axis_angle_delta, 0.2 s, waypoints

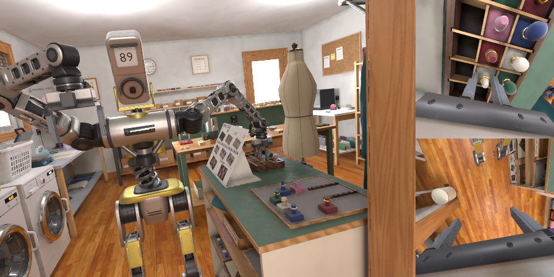R 378 -142 385, 0 0 -100, 0 100 0, 110. L -174 645 52, 1 2 -100, -2 100 2, 30. Base. Camera 1098 59 447, -96 20 -17, 23 97 -12

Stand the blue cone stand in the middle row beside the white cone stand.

right position: 0.0 0.0 0.0
left position: -0.1 0.0 0.3; rotation: 0.43 -0.80 0.43 0.1
base: 0.0 0.0 0.0
